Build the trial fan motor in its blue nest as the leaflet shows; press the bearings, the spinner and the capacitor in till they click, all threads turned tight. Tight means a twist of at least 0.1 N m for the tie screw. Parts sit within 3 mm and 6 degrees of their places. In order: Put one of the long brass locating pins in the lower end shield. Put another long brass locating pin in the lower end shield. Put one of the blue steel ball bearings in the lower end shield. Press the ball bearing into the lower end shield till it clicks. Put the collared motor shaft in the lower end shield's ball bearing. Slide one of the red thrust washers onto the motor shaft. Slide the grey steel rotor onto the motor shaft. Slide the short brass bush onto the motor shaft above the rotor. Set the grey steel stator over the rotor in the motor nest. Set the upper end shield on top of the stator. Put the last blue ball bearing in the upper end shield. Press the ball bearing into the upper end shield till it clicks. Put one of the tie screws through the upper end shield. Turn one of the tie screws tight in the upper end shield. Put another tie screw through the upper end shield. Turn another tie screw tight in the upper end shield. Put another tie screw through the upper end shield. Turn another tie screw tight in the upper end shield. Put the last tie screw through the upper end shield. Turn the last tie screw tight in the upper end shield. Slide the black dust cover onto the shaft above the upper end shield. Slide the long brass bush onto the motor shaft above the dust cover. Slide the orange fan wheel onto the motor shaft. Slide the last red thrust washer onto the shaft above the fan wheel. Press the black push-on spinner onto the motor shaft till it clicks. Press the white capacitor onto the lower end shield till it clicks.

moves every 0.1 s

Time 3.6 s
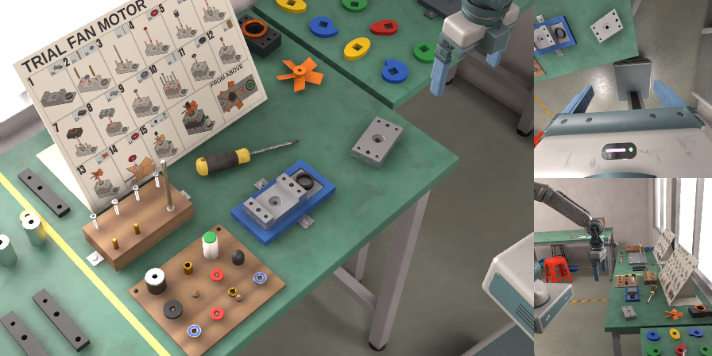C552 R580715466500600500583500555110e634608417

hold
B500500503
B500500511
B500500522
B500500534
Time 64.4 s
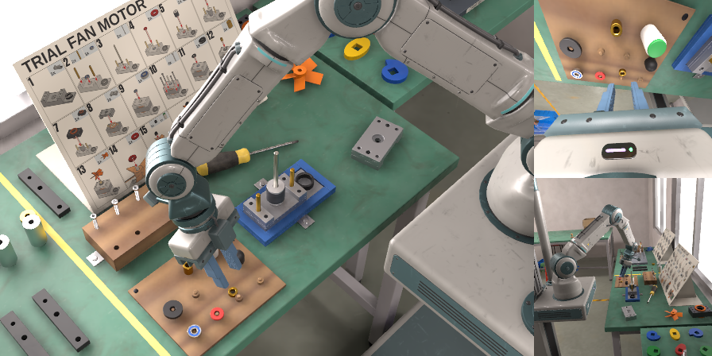C552 R486767405532593481552500586029e526650437

R505509498
hold
hold
hold
R500506500
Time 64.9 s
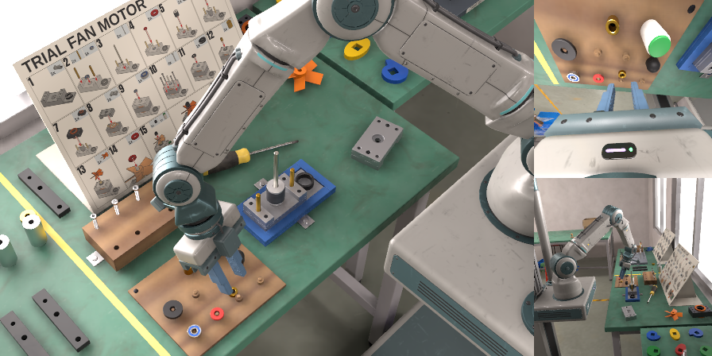C552 R487769404531593480554500584029e526651437

R500513500
R500516500
R500515500
R500512500
R500507500
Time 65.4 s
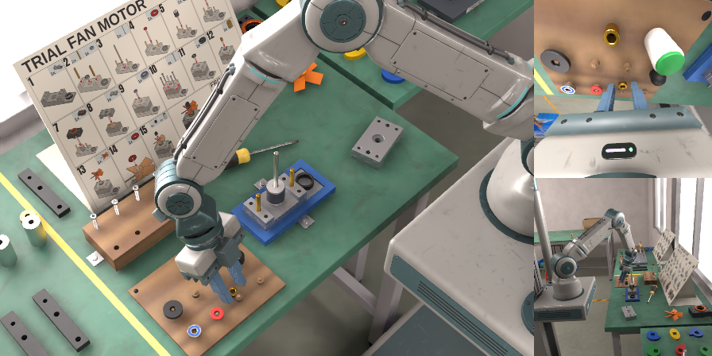C552 R487777404531593480554500584029e523655436

hold
R500500500
R500500500500500500471
hold
hold
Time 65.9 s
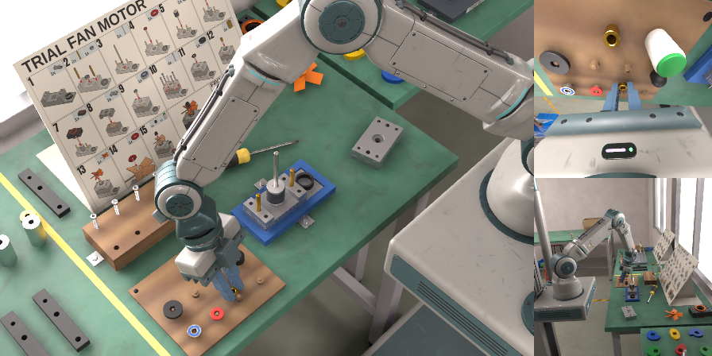C552 R487777404531593480554500584015e523656436

hold
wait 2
R501492501
R502482503
R504472510
R507466518
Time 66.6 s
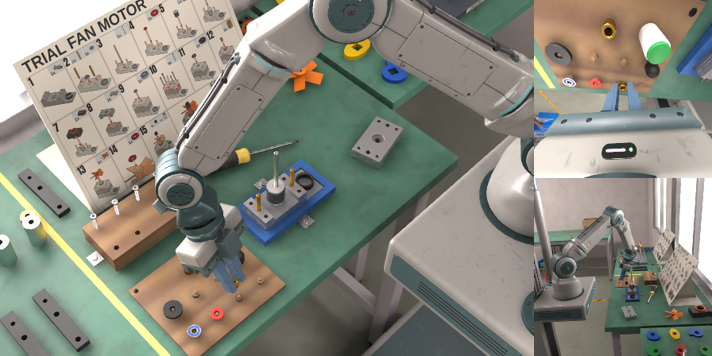C552 R488770406531593480554500584014e526651437

R510463526
R512463529
R513463530
R513464531500500500500
R513464531
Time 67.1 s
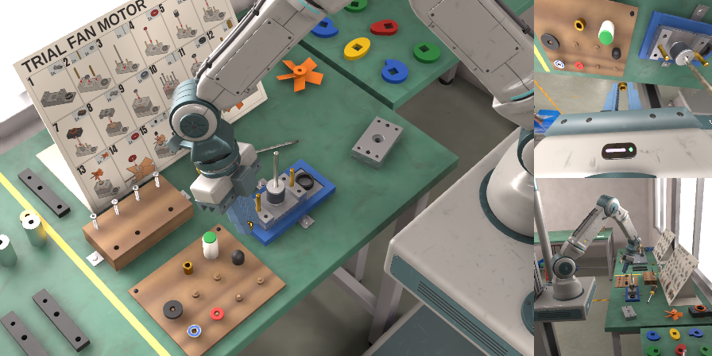C552 R495750421531593480554501584014e540635444

R513464531
R513465531
R513468532
R514479534
R515492535
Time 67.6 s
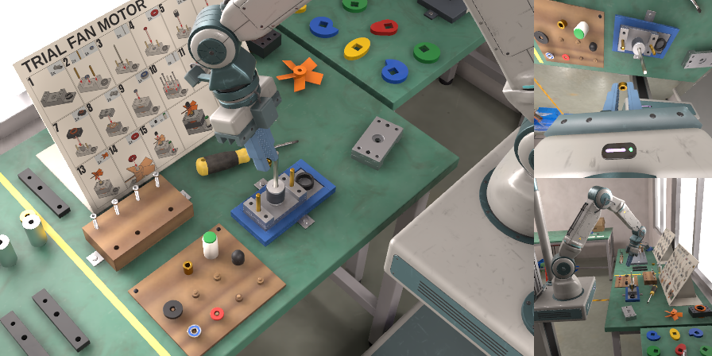C552 R502733439530593480554501584014e554625448

R511503528
R507508518
R503506508
hold
hold
